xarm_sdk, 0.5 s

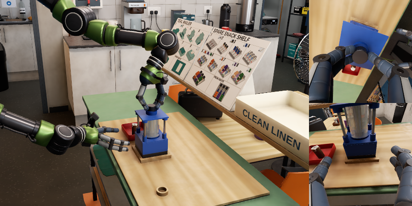R 426 -159 100, 96 1 -28, 0 -100 0, 119, tips 0 -69 146, 12 67 147, -12 68 147. L 549 -159 213, 0 0 -100, -98 -21 0, 23, tips 0 22 145, 12 -18 146, -12 -20 146. Base. Camera 166 -1206 644, 33 87 -35, 94 -35 1
right.set_servo_cartesian([426.2, -159.5, 100.1, -179.4, -73.5, -0.3])
right.set_gripper_position(801)
right.move_thumb(0.0, -68.5, 145.9)
right.move_index(11.5, 67.3, 146.9)
right.move_middle(-11.5, 67.6, 146.7)
left.set_servo_cartesian([549.3, -159.5, 212.6, -179.9, -0.2, -77.9])
left.set_gripper_position(157)
left.move_thumb(0.0, 21.5, 144.7)
left.move_index(11.5, -18.0, 145.6)
left.move_middle(-11.5, -19.7, 146.1)
base.move(0.0, 0.0, 0.0)

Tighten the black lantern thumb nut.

right.set_servo_cartesian([426.1, -159.3, 100.1, -179.4, -73.5, -0.3])
right.set_gripper_position(799)
right.move_thumb(0.0, -68.4, 145.9)
right.move_index(11.5, 67.9, 146.8)
right.move_middle(-11.5, 67.5, 146.7)
left.set_servo_cartesian([549.7, -158.5, 213.0, -179.8, -0.1, -32.1])
left.set_gripper_position(219)
left.move_thumb(0.0, 26.0, 144.9)
left.move_index(11.5, -22.6, 145.7)
left.move_middle(-11.5, -24.4, 146.2)
